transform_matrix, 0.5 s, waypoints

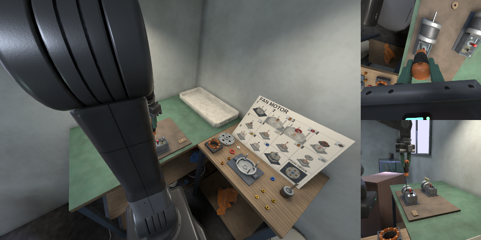R 395 -62 1097, 0 0 -100, 83 56 0, 31. Camera -91 -29 1528, 71 -26 -66, -35 -94 0
matrix: -0.563 0.827 0.001 0.395 0.827 0.563 0.001 -0.062 0.000 0.002 -1.000 1.097; gripper: 0.031

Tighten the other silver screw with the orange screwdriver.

matrix: 0.548 0.837 0.000 0.394 0.837 -0.548 0.003 -0.062 0.002 -0.002 -1.000 1.095; gripper: 0.000
